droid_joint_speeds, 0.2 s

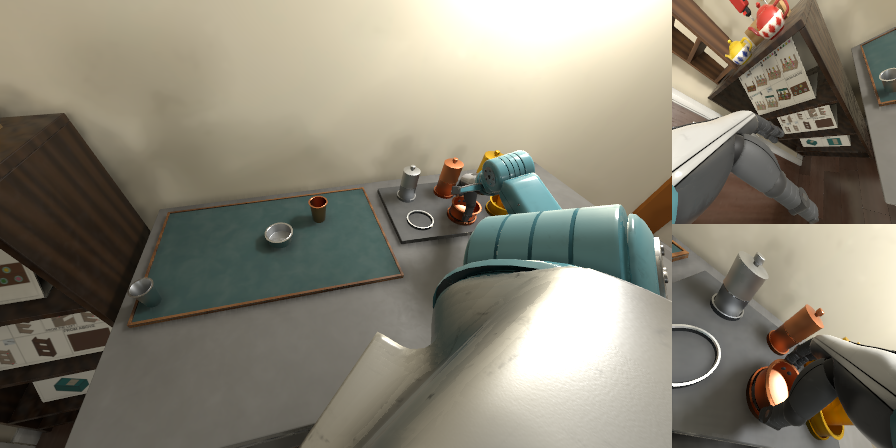R joints -29 33 65 104 33 -71 19, 191 -714 852, -6 -7 -100, 50 -86 4, 62, tips 15 8 124, 20 85 125, 5 86 125. L joints 64 50 -38 120 51 -97 47, 517 257 1022, 0 0 -100, -100 0 0, 96, tips 15 12 123, 21 -106 124, 4 -106 125. Torso joints 279. Base. Head -52 45. Camera 130 -64 1336, 44 -55 -71, -79 -62 0

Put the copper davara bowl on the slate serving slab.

[0.02, -0.02, -0.05, -0.04, -0.04, 0.06, 0.00, 0.50, 0.000, 0.000, 0.000, 0.000, 0.000, 0.000, 0.000, 0.000, 0.000, 0.00, 0.00, 0.00, 0.00, 0.00, 0.00, 0.00, 0.00, 0.000, 0.000, 0.000, 0.000, 0.000, 0.000, 0.000, 0.000, 0.000, 0.000, 0.000, 0.000, 0.00, 0.00, 0.00]
